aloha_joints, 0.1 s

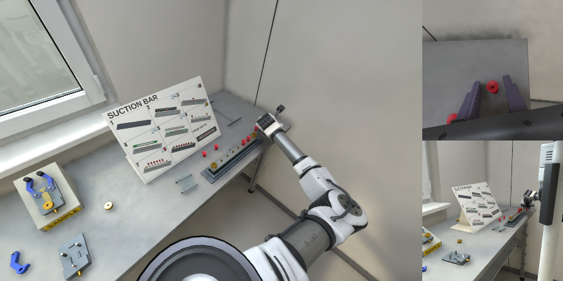R joints 77 74 -90 85 -147 59 61, 845 -419 31, 58 -49 -65, -65 -76 0, 34. Torso joints 606. Base. Head -9 46. Camera 250 -13 599, 69 -11 -72, -16 -99 0
[1.338, 1.299, -1.563, 1.487, -2.573, 1.033, 1.068, 0.31, 0.606, 0.000, 0.000, 0.000, -0.159, 0.799]

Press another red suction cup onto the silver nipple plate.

[1.330, 1.288, -1.567, 1.465, -2.586, 1.016, 1.069, 0.31, 0.606, 0.000, 0.000, 0.000, -0.158, 0.799]
